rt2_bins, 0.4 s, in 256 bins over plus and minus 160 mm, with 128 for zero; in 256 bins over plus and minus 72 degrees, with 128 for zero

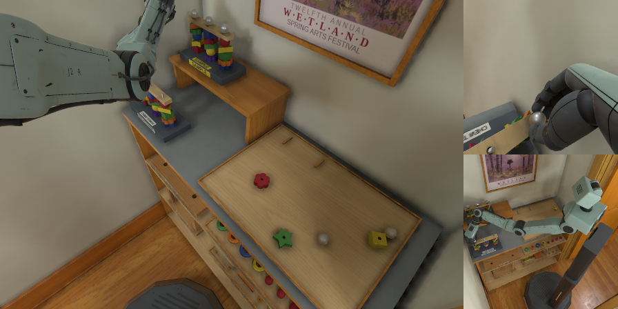R 674 347 177, -1 2 -100, -13 99 2, 19, tips 19 38 148, 31 76 150, 8 76 149, -13 48 77. Base. Camera 55 -283 678, 59 25 -76, 39 -92 0

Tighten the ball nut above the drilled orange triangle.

0 128 128 128 128 128 83 247 128 132 126 128 125 127 128 126 127 128 128 125 128 128 128
